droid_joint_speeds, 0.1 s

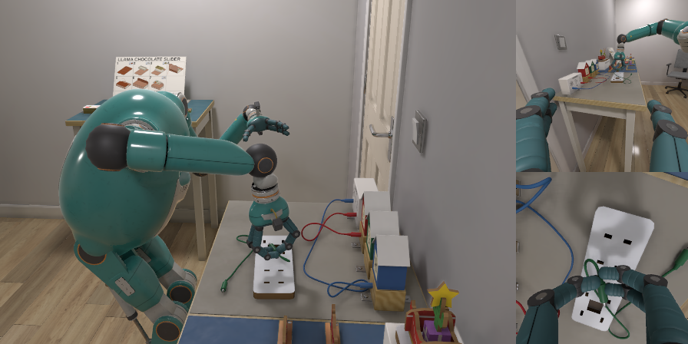R joints 78 114 -61 112 -75 69 2, 434 -460 55, 14 3 -99, -94 -32 -14, 0, tips 0 -11 130, 12 4 132, -12 10 130. L joints 30 28 31 126 -71 84 -137, 403 185 147, 25 -97 -7, -96 -24 -13, 126, tips 0 75 145, 12 -74 147, -12 -74 147. Torso joints 400. Base. Camera 430 -1385 623, -3 93 -37, 100 3 -2

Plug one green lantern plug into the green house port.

[0.00, -0.35, 0.22, 0.00, -0.61, 0.26, 2.25, 1.00, 0.000, 0.000, 0.000, 0.000, 0.000, 0.000, 0.000, 0.000, 0.000, 0.00, 0.00, 0.00, -0.01, 0.00, 0.00, 0.00, 0.00, 0.000, 0.000, 0.000, 0.000, 0.000, 0.000, 0.000, 0.000, 0.000, 0.000, 0.000, 0.000, 0.00]
